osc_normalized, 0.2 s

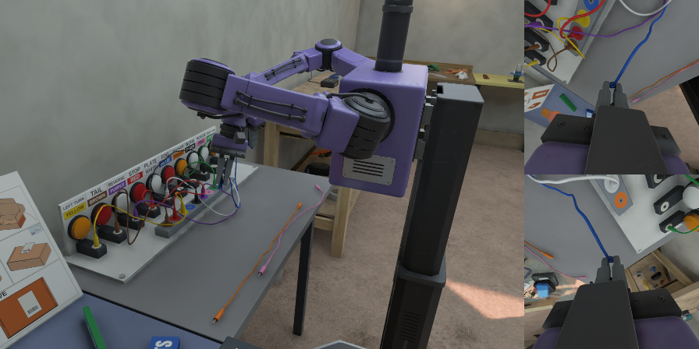R 478 -210 188, 6 -27 -96, 88 -43 18, 8. L 435 96 177, 8 28 -96, -87 -44 -20, 9. Base. Camera -29 1000 634, 33 -86 -40, -93 -37 4

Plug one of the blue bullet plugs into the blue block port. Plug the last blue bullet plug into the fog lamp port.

[0.206, 0.179, 0.052, 0.166, -0.088, -0.074, 0.99, 0.168, -0.059, 0.056, -0.160, -0.082, 0.091, 0.99, 0.000, 0.000, 0.000]
